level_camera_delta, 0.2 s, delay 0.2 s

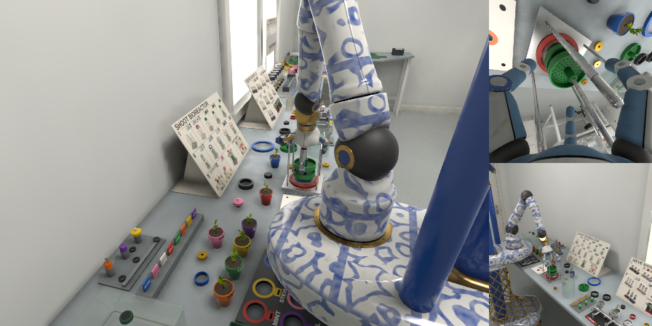R 204 473 908, 12 91 40, 30 -42 86, 115, tips 0 -65 147, 57 33 147, -57 33 147. Base. Camera 602, -1 48 88, 100 2 0

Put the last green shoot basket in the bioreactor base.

R499448501500500499501t500500500i501500500m499500500
